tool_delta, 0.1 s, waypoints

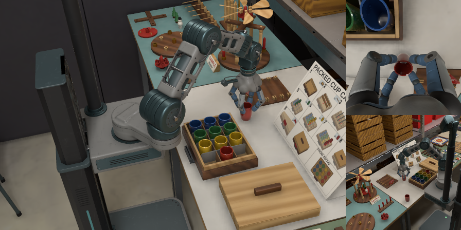R 220 1074 1366, 0 100 0, 50 0 87, 48, tips 0 -34 157, 34 0 157, 0 33 157, -33 0 158. Base. Camera 1142, -5 63 78, 100 7 0

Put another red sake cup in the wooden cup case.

R500500494500500501481t500505500i495500500m500494500r506500500 B500500500
